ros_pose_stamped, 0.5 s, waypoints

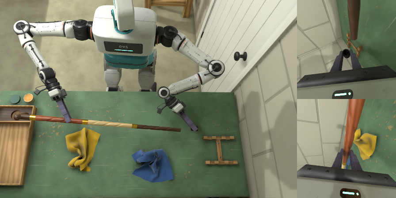R 534 -254 178, 81 47 -36, -34 -13 -93, 26. L 513 412 124, 62 70 -35, -40 -10 -91, 27. Base. Camera 878 144 1413, -37 1 -93, -7 100 3
right_pose: {position: {x: 0.5335, y: -0.2537, z: 0.1783}, orientation: {x: -0.703, y: 0.430, z: -0.267, w: 0.500}}
right_gripper: {position: 0.0258}
left_pose: {position: {x: 0.5133, y: 0.4120, z: 0.1238}, orientation: {x: -0.727, y: 0.381, z: -0.138, w: 0.554}}
left_gripper: {position: 0.0275}
base: {forward: 0.0000, left: 0.0000, turn_left: 0.000}

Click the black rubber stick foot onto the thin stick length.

right_pose: {position: {x: 0.5327, y: -0.2486, z: 0.1753}, orientation: {x: -0.688, y: 0.437, z: -0.254, w: 0.521}}
right_gripper: {position: 0.0000}
left_pose: {position: {x: 0.5187, y: 0.3474, z: 0.1163}, orientation: {x: -0.726, y: 0.385, z: -0.139, w: 0.552}}
left_gripper: {position: 0.0005}
